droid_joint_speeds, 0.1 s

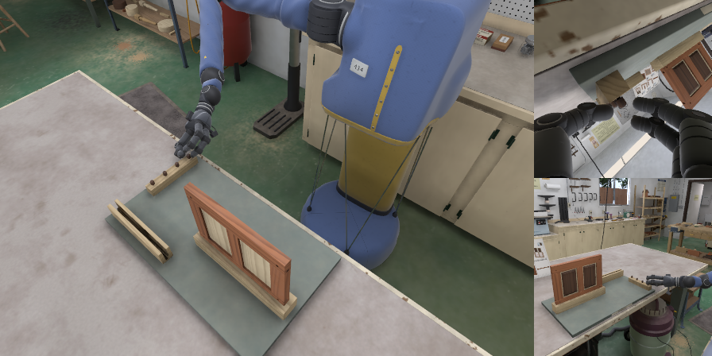R joints 97 92 -128 134 19 -16 18, 682 -374 70, 89 41 -19, -22 76 61, 26, tips 0 -25 159, 15 23 160, -15 23 160. Torso joints 641. Base. Camera 1107 356 890, -48 -42 -77, -63 77 -3

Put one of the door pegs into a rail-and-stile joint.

[0.07, 0.08, 0.13, 0.06, -0.20, -0.03, 0.10, 0.83, 0.000, 0.000, 0.000, 0.000, 0.000, 0.000, 0.000, 0.000, 0.000, 0.001, 0.000, 0.000, 0.00]
